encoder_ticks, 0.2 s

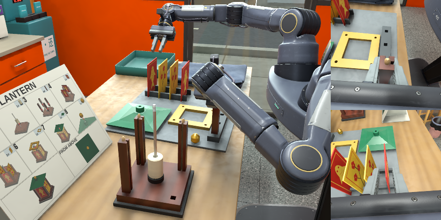R joints 56 75 79 45 144 -86 -89, 600 -376 193, 22 79 -57, 96 -27 0, 24. L joints 59 102 89 113 108 -77 -52, 367 47 146, -21 -76 -62, -96 27 0, 22. Torso joints 589. Base. Camera 480 995 582, 5 -89 -45, -100 -6 -1
2684,2901,2944,2560,3687,1066,1033,24,2722,3205,3063,3338,3272,1169,1459,22,589,0,0,2048

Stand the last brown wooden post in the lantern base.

2684,2901,2944,2560,3687,1066,1033,24,2723,3205,3062,3338,3271,1169,1458,10,589,0,0,2048
